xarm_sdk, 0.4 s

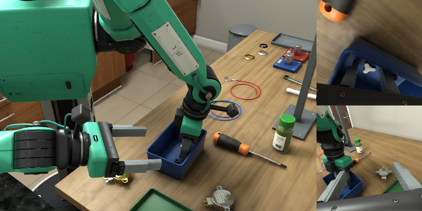R 496 283 181, -22 94 -24, 97 22 0, 92. L 332 389 22, -5 -16 -99, 96 -27 0, 40. Camera 1007 267 641, -82 6 -58, 8 100 -1
right.set_servo_cartesian([496.3, 282.8, 180.9, 180.0, -75.9, 103.0])
right.set_gripper_position(711)
left.set_servo_cartesian([332.1, 388.7, 22.1, -180.0, 9.6, 74.2])
left.set_gripper_position(306)

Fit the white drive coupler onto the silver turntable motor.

right.set_servo_cartesian([496.5, 283.1, 180.8, 179.9, -75.9, 103.1])
left.set_servo_cartesian([333.1, 389.4, 22.2, -180.0, 9.5, 74.1])
left.set_gripper_position(97)
